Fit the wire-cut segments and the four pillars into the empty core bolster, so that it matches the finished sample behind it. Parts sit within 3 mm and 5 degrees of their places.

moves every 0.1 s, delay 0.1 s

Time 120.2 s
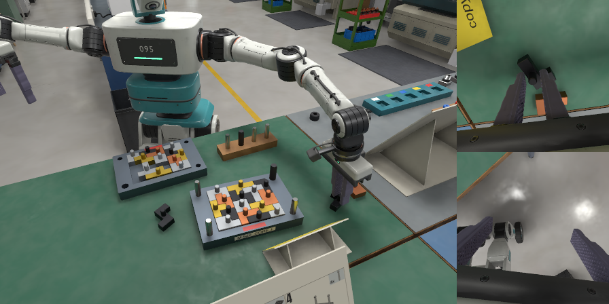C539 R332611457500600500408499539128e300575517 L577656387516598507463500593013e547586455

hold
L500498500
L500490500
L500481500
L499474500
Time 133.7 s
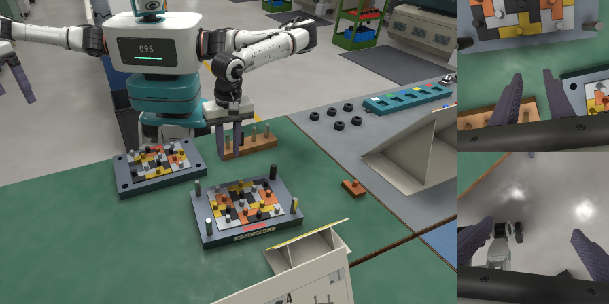C539 R332611457500600500408500539128e300575517 L506638413499600500408499461034e558572471

L560499490500475499500e514511519
L560499491500475499500e511510516
L560499491500475499500e509510513
L561500490500475499500e506507509
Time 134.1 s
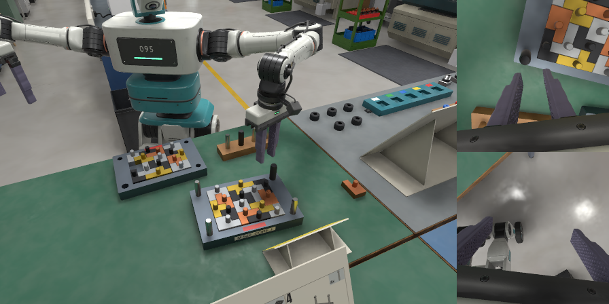C539 R332611457500600500408500539128e300575517 L533637409499600500429499430034e563577478

L561501490500476499500e503503505
L560501490500476499500
L560501490500475499500
L560502490500475499500
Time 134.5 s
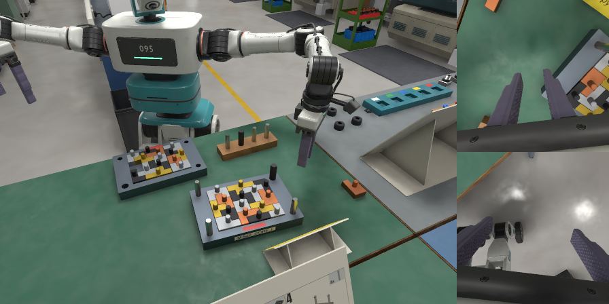C539 R332611457500600500408500539128e300575517 L560638405499600500460500408034e564578479

L560504489500476499500
L556509490499478498500
L549516490499480498500
L535522492499486499500
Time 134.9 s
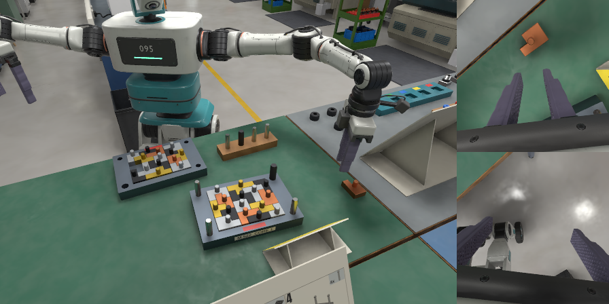C539 R332611457500600500408500539128e300575517 L582640402499600500491500400034e561578473

L515525495499494499500
L503519497e500505498
L500508498e500500499
Le500499499
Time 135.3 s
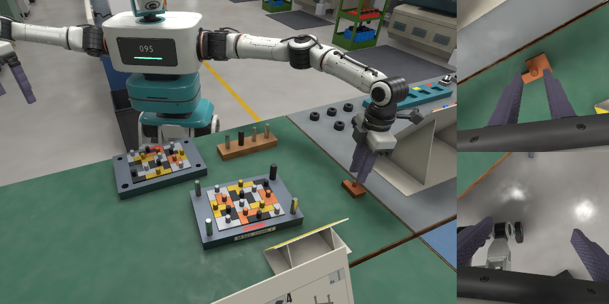C539 R332611457500600500408499539128e300575517 L592650400499600500504500400034e557582467

L499500499
hold
hold
L501509499
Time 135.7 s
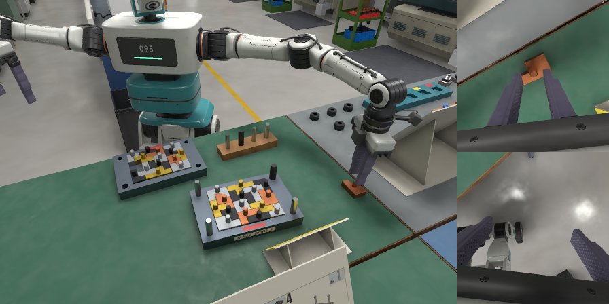C539 R332611457500600500408499539128e300575517 L591650400500600500504500400034e557582467

L501518498501500499500
L501518499
L500512500500500500466
L501506501
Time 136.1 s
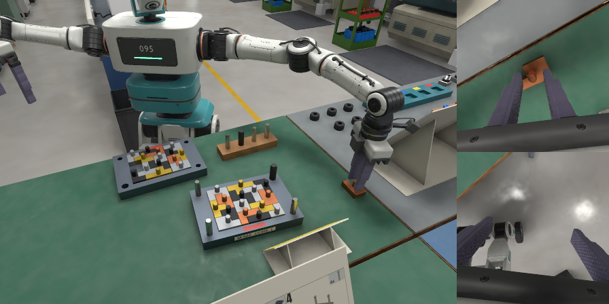C539 R332611457500600500408499539128e300575517 L592656399500600501504501400034e557584466

hold
hold
hold
hold
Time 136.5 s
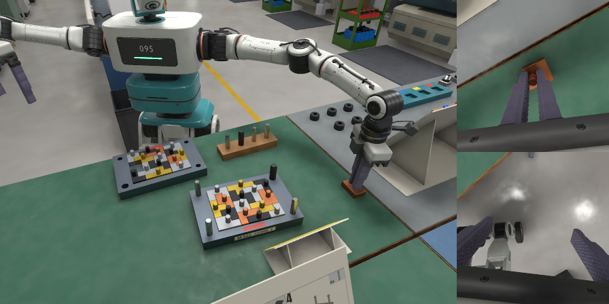C539 R332611457500600500408499539128e300575517 L592657400500600500504500400013e557585466

L499498500
L499490499
L500481500
L500474500
L500470500
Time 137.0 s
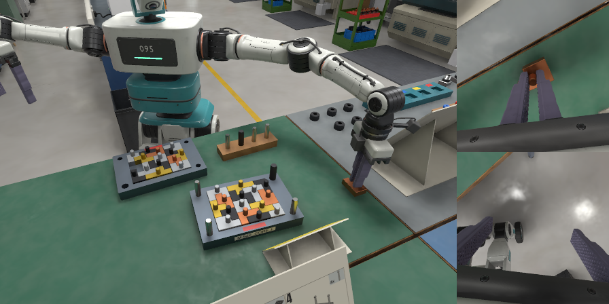C539 R332611457500600500408499539128e300575517 L592652400500600500504500400013e556582466

L500469500
L499470500
L497472500500502500500
L491474501500505500500e500486504
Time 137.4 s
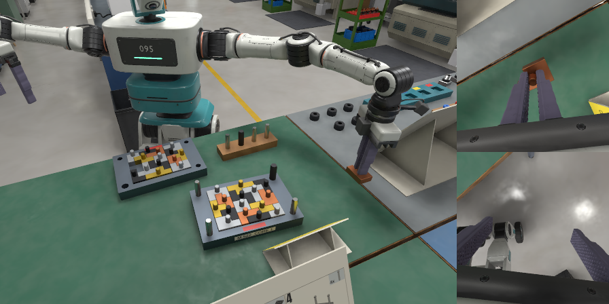C539 R332611457500600500408499539128e300575517 L592641400500600500504500400013e555579465

L479481503500511500500e509488518
L466489505500518500500e515493525
L455493506500524501500
L445494507500529501500
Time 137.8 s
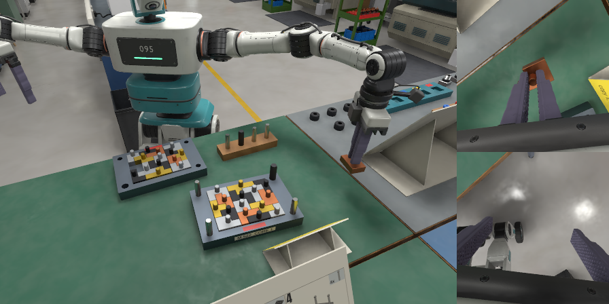C539 R332611457500600501408499539128e300575517 L583633401501600500487500401013e559574471

L439495508500532501500
L437497508500533501500
L437498508501534501500e500498501
L437499508501534501500e497494497
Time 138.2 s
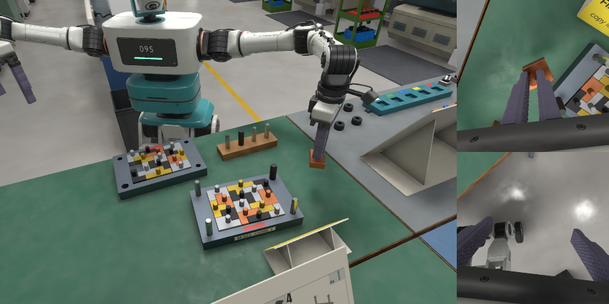C539 R332611457500600500408499539128e300575517 L558631404501600499444500417013e563576478

L437499507500533501500e495493493
L437500508500533501500e492491489
L437500508501534501500
L437500508501534501500
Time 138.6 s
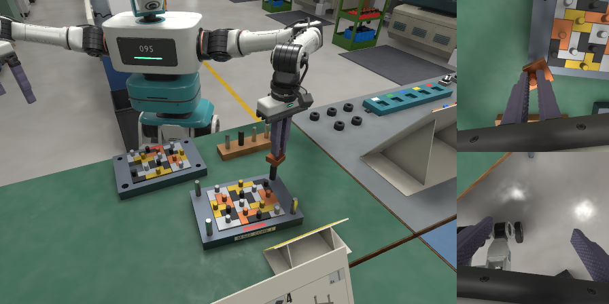C539 R332611457500600500408499539128e300575517 L531631407501600499411500455013e561573476

L437501507500533501500
L437502507500533501500e480489477
L437502507500534501500e475486475
L437501508501534501500e472487474
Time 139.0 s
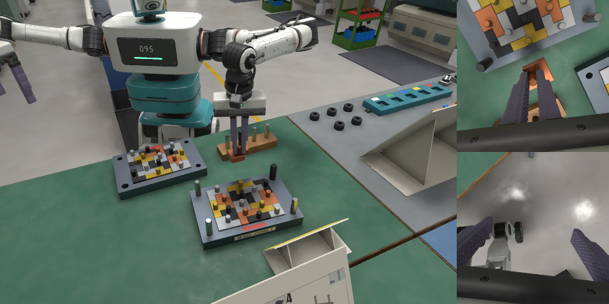C539 R332611457499600500408499539128e300575517 L500632411501600500401501511013e551567464

L437502508501533501500e468489473
L437503507500533501500e464490473
L438504508500533501500
L438503508500533501500
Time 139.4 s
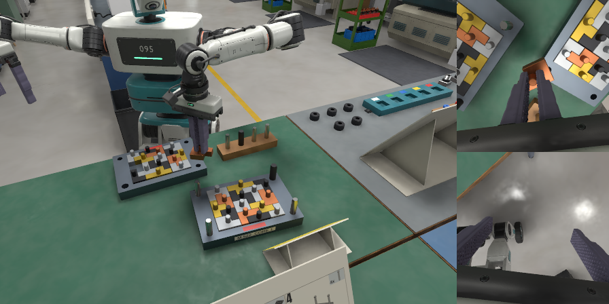C539 R332611457499600500408499539128e300575517 L473633415500600500418500558013e535563452

L438504507500533501500
L438505507500533500500e451499478
L440507507500532500500e450500482
L441508507500531501500e451503486
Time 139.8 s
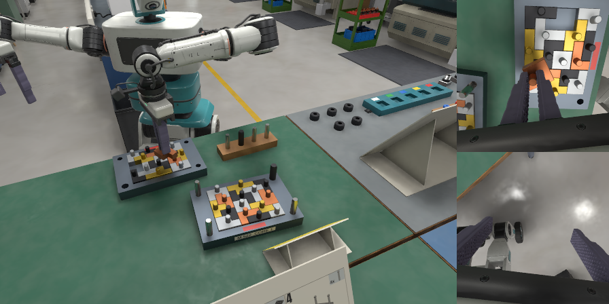C539 R332611457499600500408499539128e300575517 L446636418501600500457500590013e513563442

L451509506500526501500
L466510505499518501500
L481508502499510501500
L493503501
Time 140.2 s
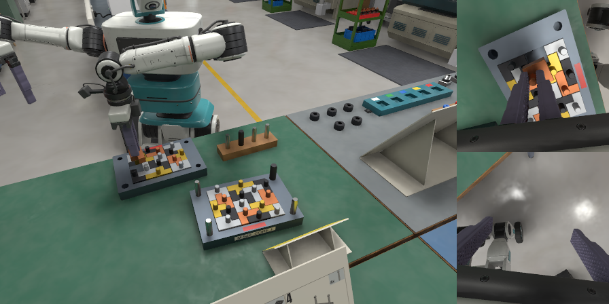C539 R332611457500600500408499539128e300575517 L427640421500600500490500600013e499566439

hold
hold
hold
hold
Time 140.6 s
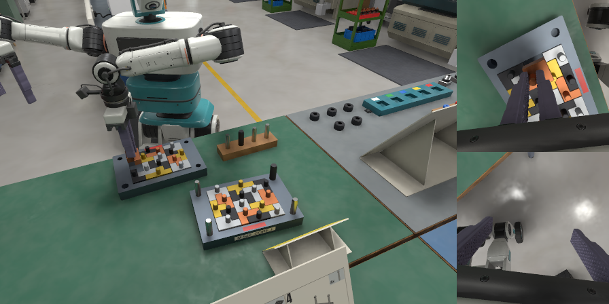C539 R332611457500600500408499539128e300575517 L426641421500600500491500600013e499566439

L501509499
L501518499
L500518499
L500511500
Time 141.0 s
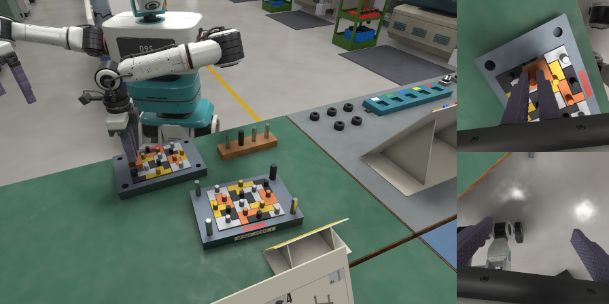C539 R332611457500600500408499539128e300575517 L426647420500600500491500600013e499569438

L500509500
L500509500
L500509500
L500508500
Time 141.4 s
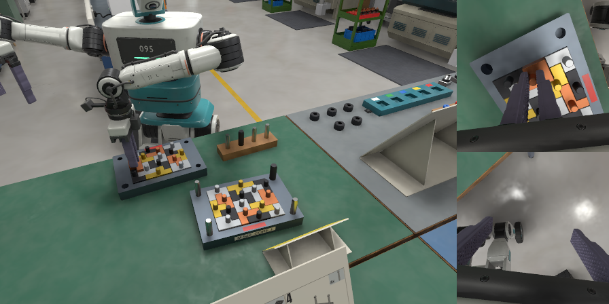C539 R332611457500600500408499539128e300575517 L426651420500600500491500600013e499571437

L500505500
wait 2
L500501500500500500510
L500501500500501500509
Le499496501
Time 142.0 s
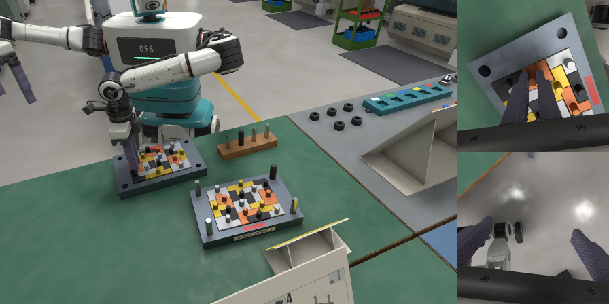C539 R332611457500600500408499539128e300575517 L426653420500600500492500600013e499572437

L500501500500500500500
hold
hold
L500494500
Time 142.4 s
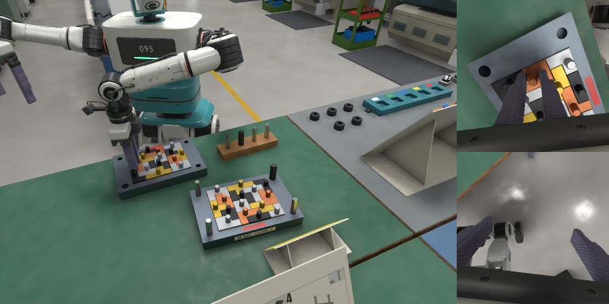C539 R332611457500600500408499539128e300575517 L426653420500600500492500600022e498571437

L500485500
L505478502500500500514
L513476505
L527478509
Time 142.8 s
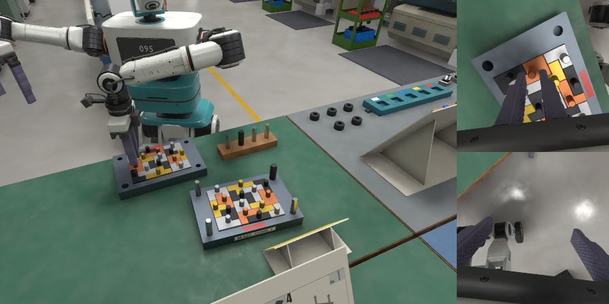C539 R332611457500600500408500539128e300575517 L429645421500600500492500600022e502567438

L544481515
L555484519e555490518
L558487520e556493523
L558491521e556500526
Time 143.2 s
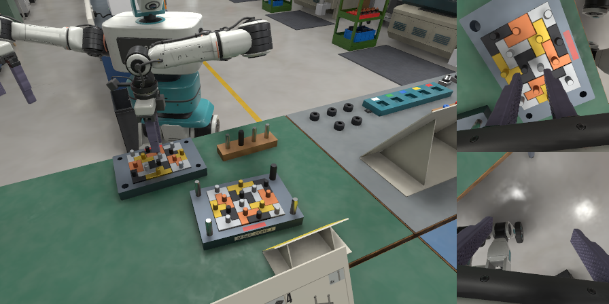C539 R332611457500600500408500539128e300575517 L451637429499600499492501600036e524564446

L559493521e555506530
L560495521e554510535
L560497521e552515540
L559499520e548519544
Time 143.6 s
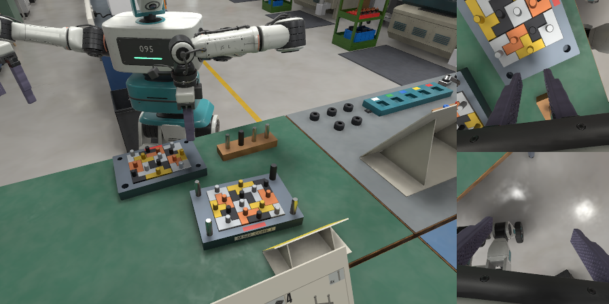C539 R332611457500600500408500539128e300575517 L477635438499600499492501600036e549568461

L557502520
L548506517
L533510512
L519510506
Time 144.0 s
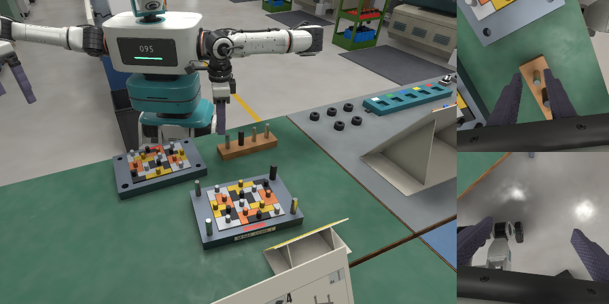C539 R332611457500600500408500539128e300575517 L497637445499600499492501600036e564579479

L508505502
hold
hold
L500509499
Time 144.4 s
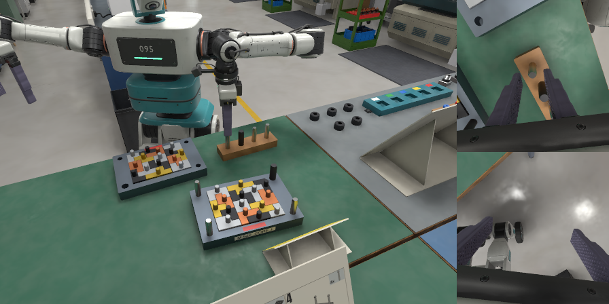C539 R332611457500600500408500539128e300575517 L499638446500600500492500600036e565580481

L501518499501499499500
L501520500
L500517500
L500513500
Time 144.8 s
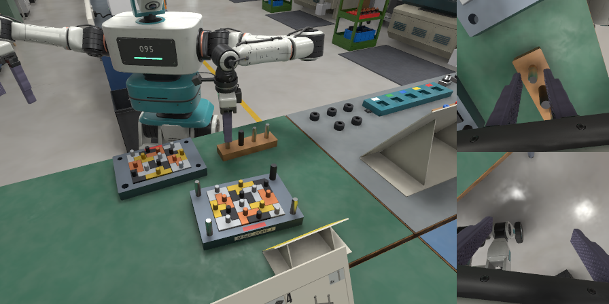C539 R332611457500600500408499539128e300575517 L499646445501600501491499600036e565582480

L500508500500500500464
L500504500
hold
hold
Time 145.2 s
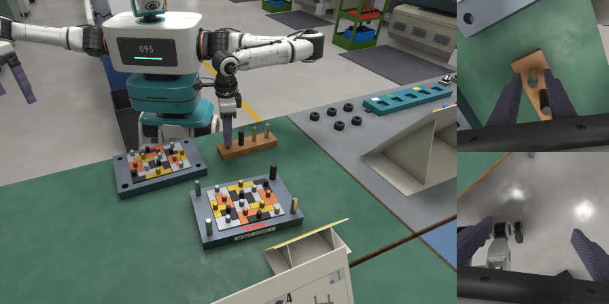C539 R332611457500600500408499539128e300575517 L499648445501600501491499600016e565583480

hold
hold
L500498500
L500489500499501501500
L499480499
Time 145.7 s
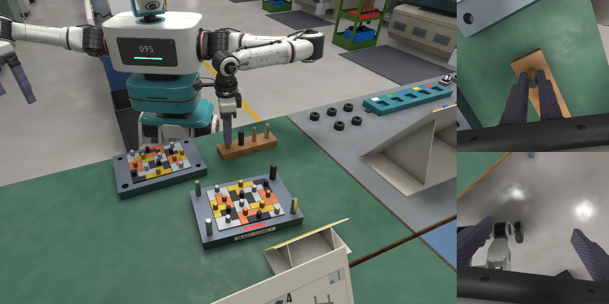C539 R332611457500600500408499539128e300575517 L499648446500600501491499600015e565582481

L493476499
L482475497e488479483
L464478494
L447483492
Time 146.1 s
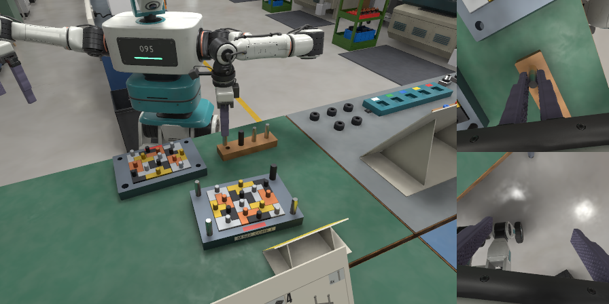C539 R332611457500600500408499539128e300575517 L495639445500600500492500600015e563578477

L438488491
L435491490e447472457
L435493490e444476463
L435494490e442482468
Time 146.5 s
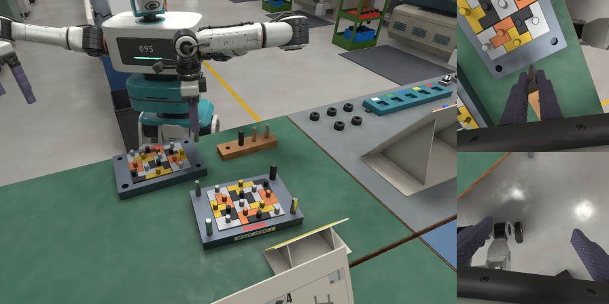C539 R332611457499600500408499539128e300575517 L466632441501600500492500600015e536562453

L435496490e440487473
L435497490e439492478
L435499490e438496483
L435501490e438500488
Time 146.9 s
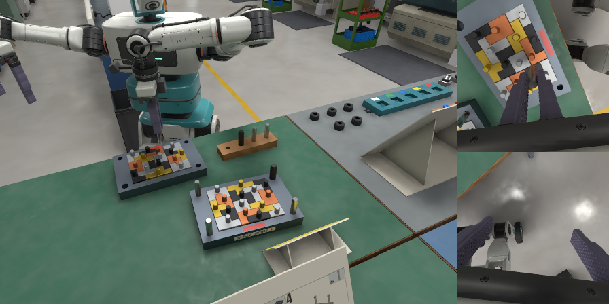C539 R332611457499600500408499539128e300575517 L442631437501600500492500600015e516558445

L437505490e439504493
L442510490e444508496
L462517493
L484521496
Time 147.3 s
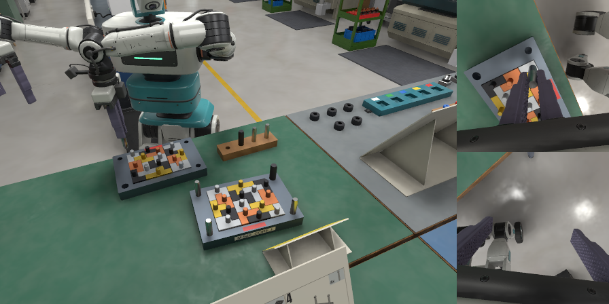C539 R332611457500600500408499539128e300575517 L412634433501600501492499600015e485560441

L497514497
hold
hold
hold
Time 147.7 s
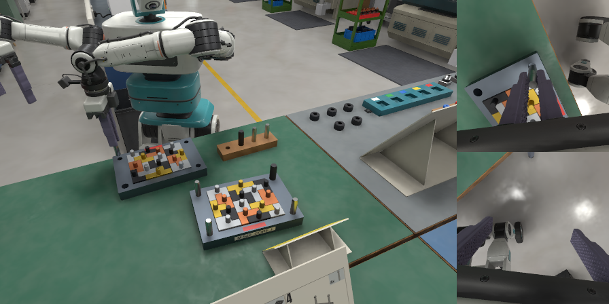C539 R332611457500600500408499539128e300575517 L410639433500600500492500600015e484562440

L501505499
L501509498
L501510499
L500509500
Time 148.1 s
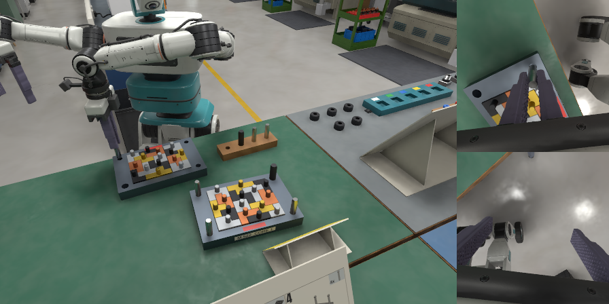C539 R332611457500600500408499539128e300575517 L410642432500600500492500600015e485564440

L500511500
L500513500
L500513500
L500510500
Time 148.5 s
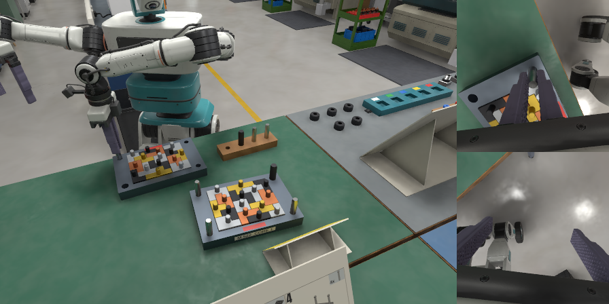C539 R332611457500600500408500539128e300575517 L410647432500600500492500600015e484567439

L500506500
hold
hold
L500501500500500500510
L500501500500500500509
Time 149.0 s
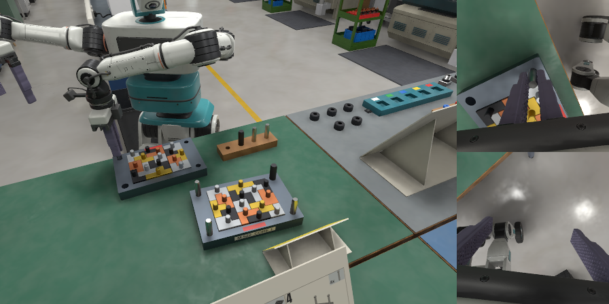C539 R332611457500600500408499539128e300575517 L410648432500600500492500600015e484568439

hold
hold
L500495500e500494502
L500485500
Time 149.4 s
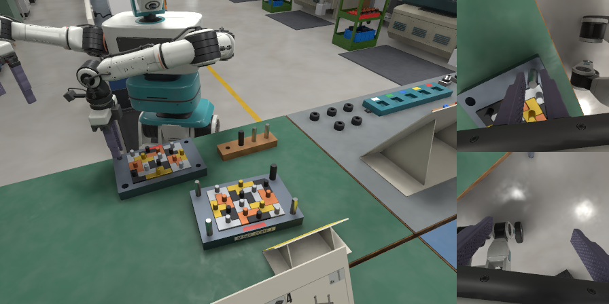C539 R332611457500600500408499539128e300575517 L410649432500600500492500600024e484568439

L502477500500500500516
L505474501
L518477503
L538482507e538486504
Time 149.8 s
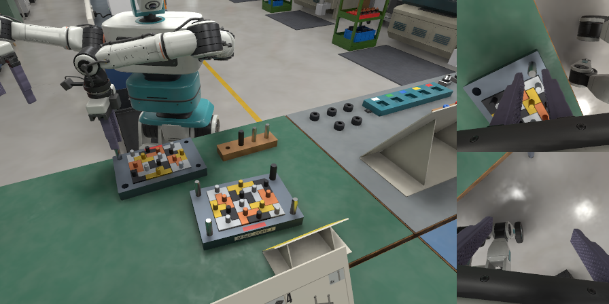C539 R332611457500600500408500539128e300575517 L414638433500600500492500600040e489562440

L553487509e552488506
L560491511e559493509
L562494512e561497513
L563496512e561502517
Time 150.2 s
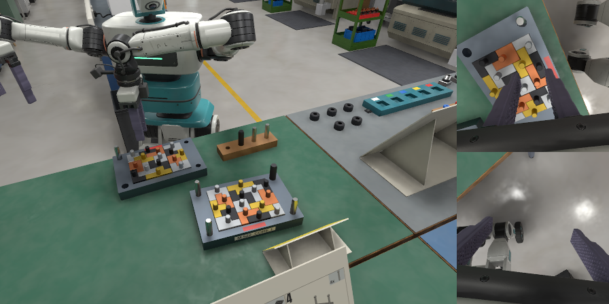C539 R332611457500600500408500539128e300575517 L439633437499600499492501600040e514558444

L563498512e560506522
L563499512e559510527
L564500512e558515532
L564500511e556519538
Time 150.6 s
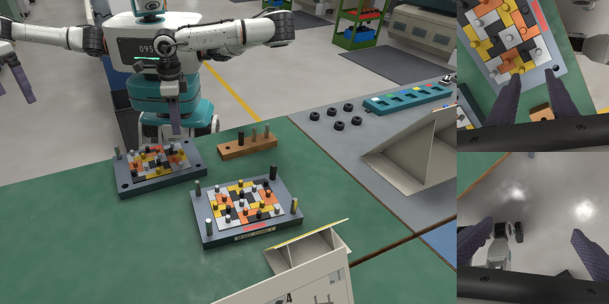C539 R332611457500600500408500539128e300575517 L463632442499600499492501600040e534561452

L564502511e552524543
L564503512e548530548
L563505512e542535551
L561508511e534538552
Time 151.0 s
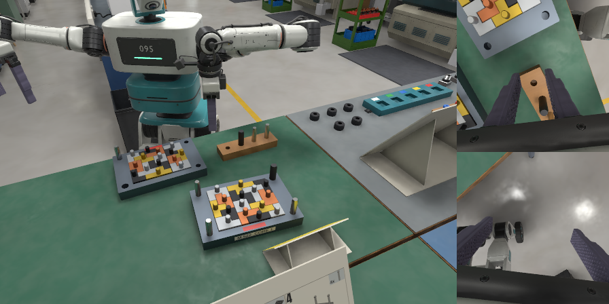C539 R332611457500600500408500539128e300575517 L493634447498600499492501600040e563576478

L551510509e523532545
L536512507
L520510504
L508506502
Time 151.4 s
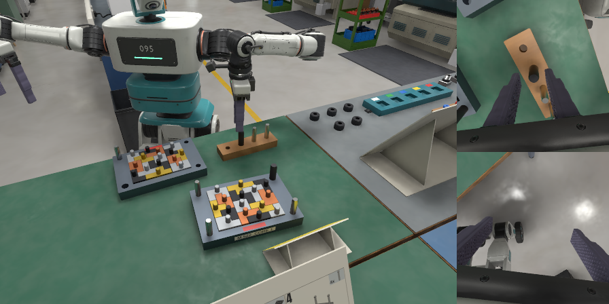C539 R332611457500600500408500539128e300575517 L510638450499600500492500600040e570587493

hold
hold
hold
L501508499
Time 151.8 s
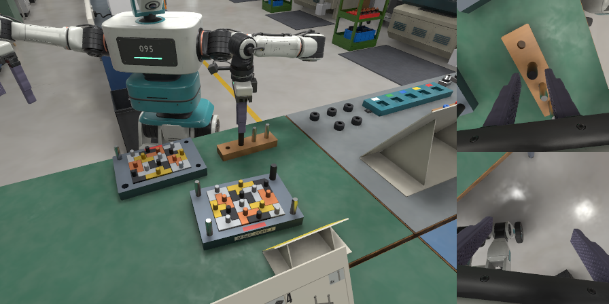C539 R332611457500600500408500539128e300575517 L510639450500600500492500600040e570587493

L502517499500499499500
L501520499
L500517499
L500512500
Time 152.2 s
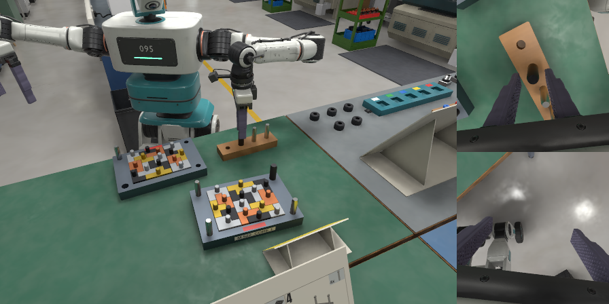C539 R332611457500600500408499539128e300575517 L511646450501600500491500600040e570589494

L500508500500500500460
L500504500
hold
hold
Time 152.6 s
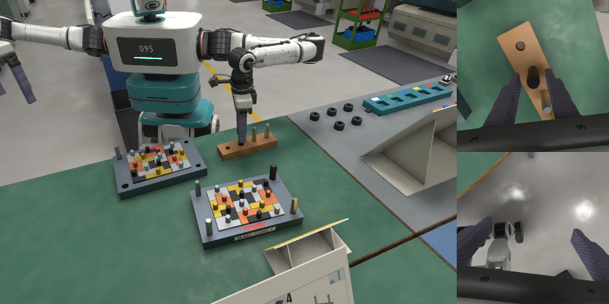C539 R332611457500600500408499539128e300575517 L511648450501600500491500600040e570589494

hold
hold
L500498500
L500490500500500501500
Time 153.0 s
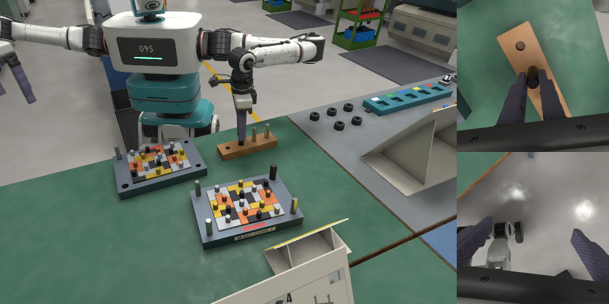C539 R332611457500600500408499539128e300575517 L511648450501600500491500600019e570589494

L499481499
L494476496
L486475492500501500500
L471479483
